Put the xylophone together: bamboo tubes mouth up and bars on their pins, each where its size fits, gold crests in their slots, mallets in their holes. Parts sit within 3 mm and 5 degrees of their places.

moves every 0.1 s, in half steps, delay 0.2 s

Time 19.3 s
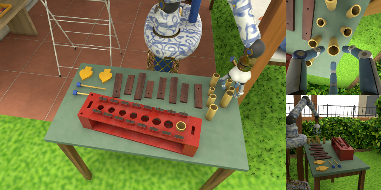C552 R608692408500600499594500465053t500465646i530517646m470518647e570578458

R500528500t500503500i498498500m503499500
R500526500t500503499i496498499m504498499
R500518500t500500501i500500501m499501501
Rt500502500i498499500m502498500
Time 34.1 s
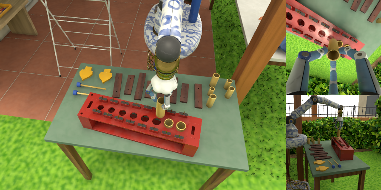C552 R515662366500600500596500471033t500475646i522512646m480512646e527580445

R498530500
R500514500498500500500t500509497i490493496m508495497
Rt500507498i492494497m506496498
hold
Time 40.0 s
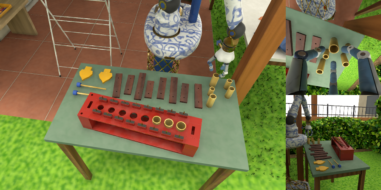C552 R600696442500600500594500465050t500467647i528516647m472517647e568566475

hold
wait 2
R500506500t500502499i498499499m501499499e509502504
R500514500t500505499i493496498m506496498e513506499
R500524500498500500500t500503500i497498500m502498500
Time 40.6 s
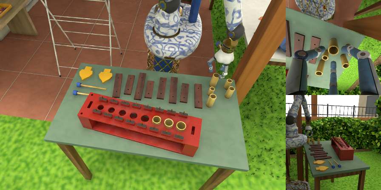C552 R600696442500600500594500465050t500467647i528516647m472517647e569566475

R500530500t500501500i498499500m502499500
R500526500t500505498i494497498m506497498
R500518500t500501500i498499500m501499500
Rt500504499i495497498m505497498
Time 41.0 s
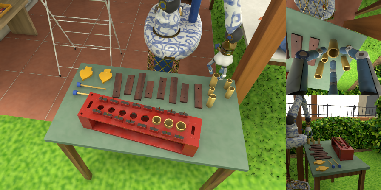C552 R600702442500600499594499465042t500470646i524514646m475514646e572569472

Rt500498501i503502501m498501501
R500500500t500499501
Ri504502501m497502502
hold
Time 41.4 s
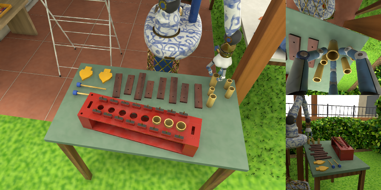C552 R600703442501600499594499465036t500473646i522513646m478513645e573570472

Rt500502500i498499500m501499500
Rt500505500i497498500m505497500
Rt500505500i496498500
Rt500505500i497498500m504498500
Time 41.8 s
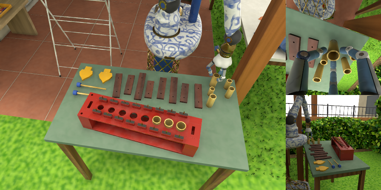C552 R600704442501600499594499465037t500474647i523513646m477513647e573570472

Rt500501500i500500501m501500500
Rt500504498i495497498m506497497
Rt500507497i490495496m510494495
Rt500510496i487493494m513492494
hold
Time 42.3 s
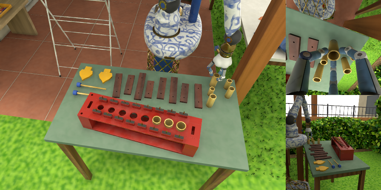C552 R600703442501600499594499465032t500476647i522512647m479512647e573570472

hold
R500488500t500507497i490495496m510494496
R498474500t500506498i492496497m508495497
R493454496
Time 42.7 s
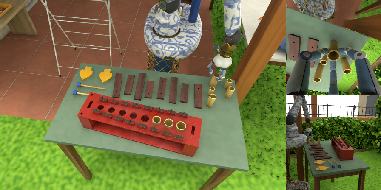C552 R601703442500600499594499465031t500477646i521512646m480512646e572569472

R488438491
R470428477i491495496m509495496
R450428463t500508497i490495496m511494496
R434440452502498500500t500509496i489494495m512494495
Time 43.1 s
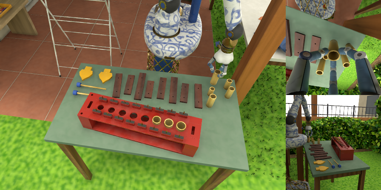C552 R598692441501600499594499465031t500477646i521512646m479512646e563562477

R427454446m512493494
R424466443500498502500i488494495
R420470441
R418472440500498500500m512493495
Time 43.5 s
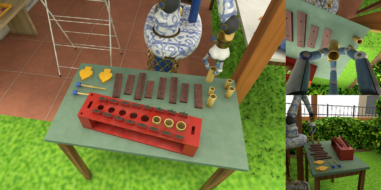C552 R584680430501600499594499466031t500477646i521512646m480512646e552558478

R418474440
R421474439500498502500
R420476441
R418476440
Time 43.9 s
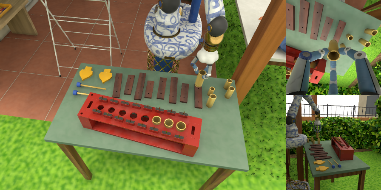C552 R565674417501600499595499467031t500477646i521512646m480512646e545558475

R418474440500498500500t500507497i489494495m511494495
R420474441t500506498i490495496m510495496
R420474441500498502500i491495496m509495496
R420474441498498502500t500507498i490495496m510494496e484516470
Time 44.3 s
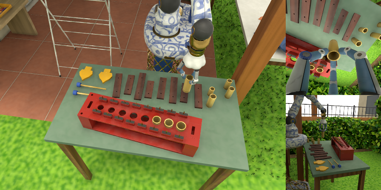C552 R547668404501600500595499469031t500477646i521512646m480512646e540560470

R418474440t500506498i492496497m508496497
R420474441t500507497i490495496m510495496
R418476440500498502500t500508497i489495495m511494495
R419480438t500509496i488494494m512493494
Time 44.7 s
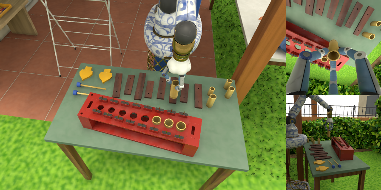C552 R529662390500600499595500470031t500477646i521512646m480512646e535564462

R418488440498498500500m512493495
R420508443i488494495
R427528446
R449548461
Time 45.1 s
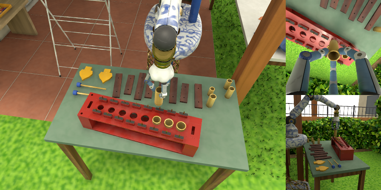C552 R511659377500600500596500471030t500477646i520512646m480511646e527573451

R471558480498498502500
R488548491
R496530497
R500514500t500507498i490494496m511495496
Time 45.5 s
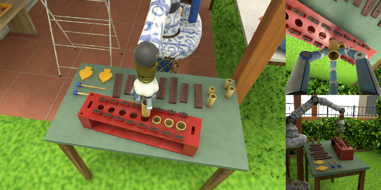C552 R501669370500600500596500473031t500477646i520512646m479511646e523581444

Rt500505499i492496497m509496497
Rt500505498
hold
hold
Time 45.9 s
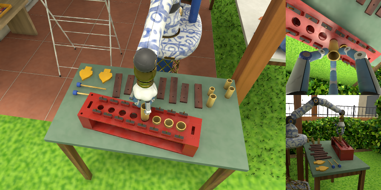C552 R501672370500600499596500473031t500477647i521512646m479512647e523582444

R500504502
R500510502
R500512502
R500516502
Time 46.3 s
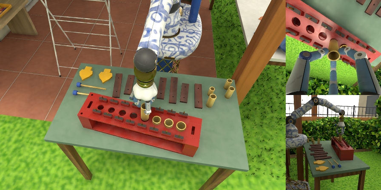C552 R501673370500600499596500473031t500477646i521512646m479512647e523582444

R500528500498500500500
R500540500
R500544500
R500544500
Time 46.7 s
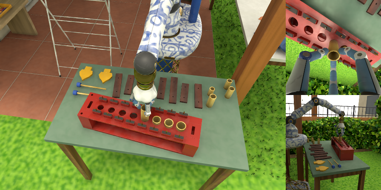C552 R501678370500600498596500473031t500477646i521512646m479512647e522584442

R500544500
R500542500
R502530500
R502516500
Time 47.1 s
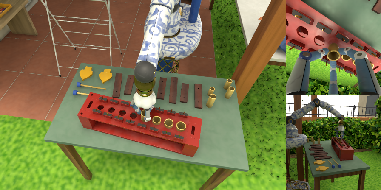C552 R501688370500600498596500473031t500477646i521512646m479512647e521588440

R500506500
hold
hold
hold
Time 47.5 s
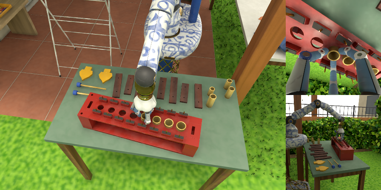C552 R501691370500600498596500473031t500477646i521512646m479512647e521589439

hold
Rt500503499i496498498m505498498
R500502500t500499500i499500500m501500500
R500500500i501500500m499500500
Rt500498500i501501500m498501500
R500496502t500498500i502501500m498501500
R500494502t500497500i502502500m498502500
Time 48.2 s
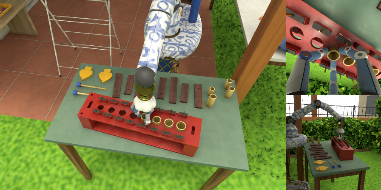C552 R501691370500600498596500473034t500475646i522513646m478512647e521589439

R500486500t500494500i505503500m495503500e508496500
R502474500
R509454504
R519440508500502500500
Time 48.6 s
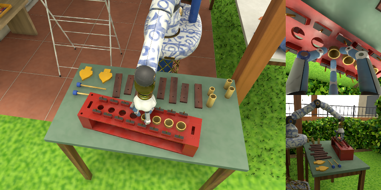C552 R501689370500600498596500473042t500471646i525515646m475515647e522587440

R543440519
R572452529502502500500
R588472539
R593494542502502498500
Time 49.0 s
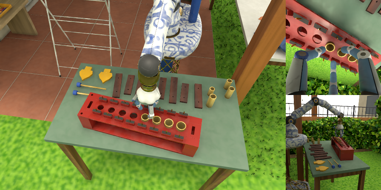C552 R508677373500600498596500472047t500469646i527516646m473516647e528578446

R595506542
R596512540502502500500
R596514540502502500500
R596512540500504500500
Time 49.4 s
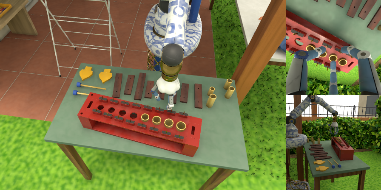C552 R529676382500600498595499470047t500469646i527516646m473516647e537571453

R593512542
R595514542502502498500
R593514542502502498500e545496518
R593512542502502500500
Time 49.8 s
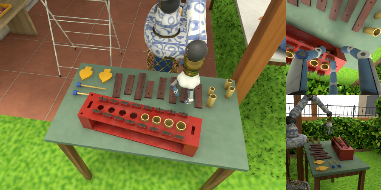C552 R550679391500600498595500468047t500469646i527516646m473516647e546569458

R595514542500502500500
R594518540500502500500
R590528539
R581540535500502498500
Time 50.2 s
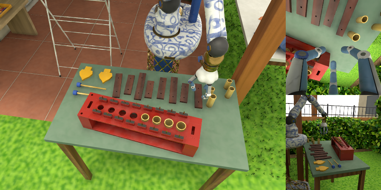C552 R571683400500600498594500466047t500469646i527516646m473516647e556568462

R560552527500502498500
R538558516
R519546508
R507528504
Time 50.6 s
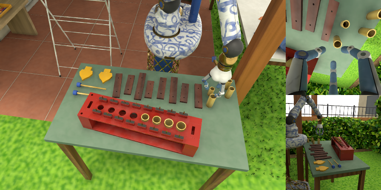C552 R587693407500600499594500465047t500469646i527516646m473516647e565574460

R500512502
R498504500
hold
R500498500500502500500
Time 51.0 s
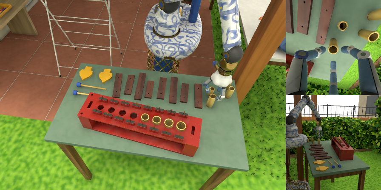C552 R589698407500600499594500465047t500469646i527516646m473516647e566576458

R500498500
hold
hold
R500506500t500504500i496498500m504498499
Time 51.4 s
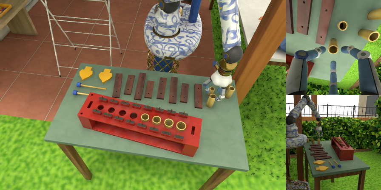C552 R589698407500600499593500464047t500469646i527516646m473516647e566576458

R500514500t500503499i496498499m505497498
R500524500t500501500i499499500m502499500
R500530500t500501500i499499500m501499500
R500526502t500504499i495497499m505497499
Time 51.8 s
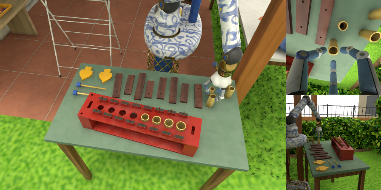C552 R589701407500600499593500464040t500471646i524514646m476514646e567577457

R500516502t500500501i499500500m501499500
R500508500t500503499i495497498m505497498
Rt500499501i502501501m498501501
hold
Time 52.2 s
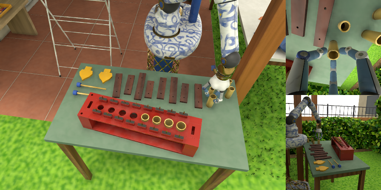C552 R589705407500600499593500464036t500473646i522513645m478512646e568580455

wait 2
Rt500505500i496498500m504498500
hold
Rt500505500
Ri496497500m504498500
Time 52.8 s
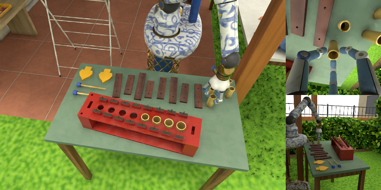C552 R589705407500600499593500464035t500475647i522513646m478513647e568580455

Rt500502499i497498499m503498499
Rt500506498i493495497m507496497
Rt500510496i488493494m511493494
Rt500511496i488493494m512493494
hold
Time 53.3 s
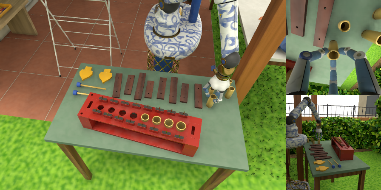C552 R589705407500600499593500464030t500477647i520512647m481511646e568580455

Rt500510496m511494495
hold
hold
R500488500
R498472500
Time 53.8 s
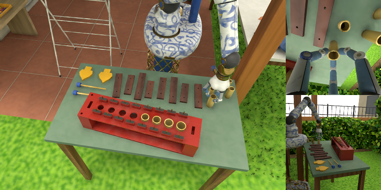C552 R589705407500600499593500464028t500478647i520512646m481511646e568580455

R490448498
R481428494
R460420488500498500500e467460530
R439422479
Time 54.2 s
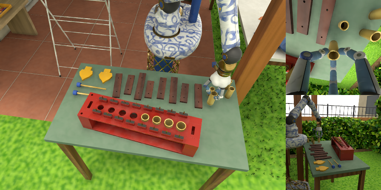C552 R587695407500600499593499464028t500478647i520512646m481511646e564573459

R420434471
R409446467502498500500
R403456466
R403464466500498500500
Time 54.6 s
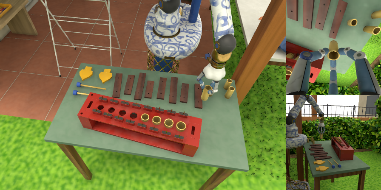C552 R570680401500600499594499466028t500478647i520512646m481511646e553566463

R401466465500498502500
R401466467500496502500
R401466465
R401466465500498500500
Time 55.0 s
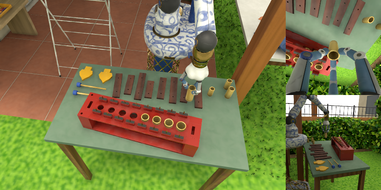C552 R548672394500600499595500468028t500478647i520512646m481511646e543565462

R399466465
R401466465500498500500i489492494e471510482
R401466465
R401468467500498502500
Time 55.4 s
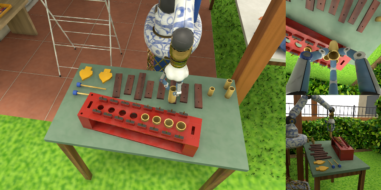C552 R526664386501600499595499469028t500478647i519512646m481511646e535566459

R397474464500498502500
R397484464500498502500
R401508465500498500500
R410532469500498500500
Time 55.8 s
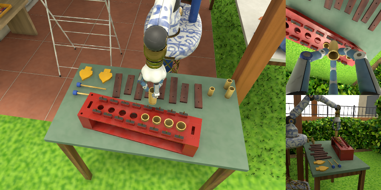C552 R503658378500600500596500471028t500478647i520512646m481511646e526572453

R437556479498498502500
R466568489
R484556497
R496536499
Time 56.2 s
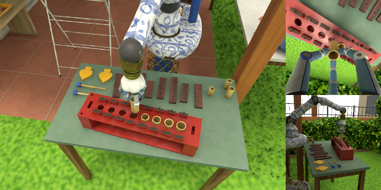C552 R489669374500600500596500472028t500478647i520512646m481511646e518581445

R502516500
R502504500
hold
hold
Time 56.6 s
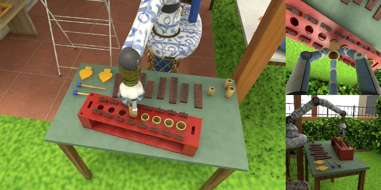C552 R488674373499600499596500472028t500478647i520512646m481511646e518583444

hold
R502504500502500502500
R502508500
R500512500500498502500
R498518502
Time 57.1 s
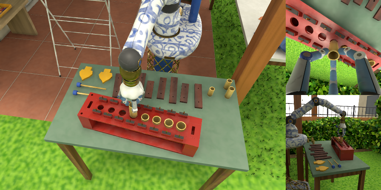C552 R488675373498600500596501472028t500478647i520512646m481511646e518583444

R500532502
R500548500
R500556498t500510495i490492495
R500554500
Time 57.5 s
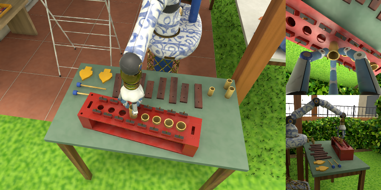C552 R488682373498600499596502473028t500478647i520512646m481511646e518585442

R500536502
R500516500
R500506500
hold
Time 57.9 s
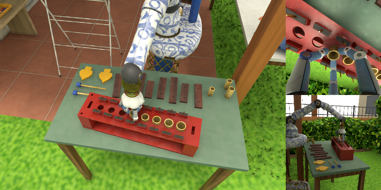C552 R488691373498600499596502473028t500478646i520511646m481511646e517589440

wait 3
R500500500t500505498i494496498m505497498
Rt500501500i499500500m501500500
Rt500499500i501500500m499500500
R500498500t500498500i501501500m499501500
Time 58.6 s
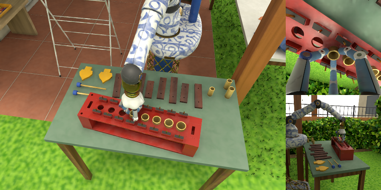C552 R488691373498600499596502473029t500477646i520512646m481511646e517589439

R500496500t500498500i502501500m498501500
R500494500t500497500m498501500
R500486500t500495500i505503500m494503500
R502474500t500495500i504502500
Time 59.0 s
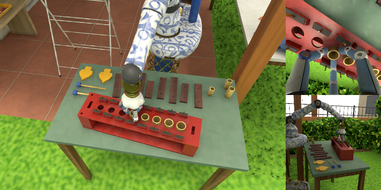C552 R488691373498600499596502473034t500475646i522513647m479512646e517589440

R511454504
R524438511e526464522
R553444521502502500500t500499500m499501500
R582458529
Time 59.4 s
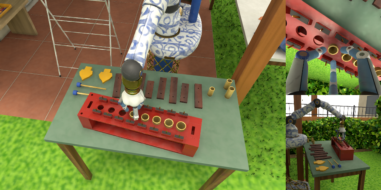C552 R490683374498600499596502473044t500470646i526515647m474515646e520583443

R595480536
R600498539500502498500
R600508539
R600510539
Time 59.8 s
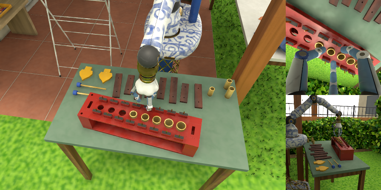C552 R508676381498600499596502472045t500469646i526515647m474515646e530573451

R600512539502502498500
R600512539
R600512539
R599510537500502500500
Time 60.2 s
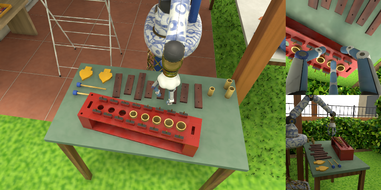C552 R530678389499600499595501470045t500469646i526515647m474516646e539569457

R598512539
R600512539500502498500
R600510539e547498518
R598512539502502498500
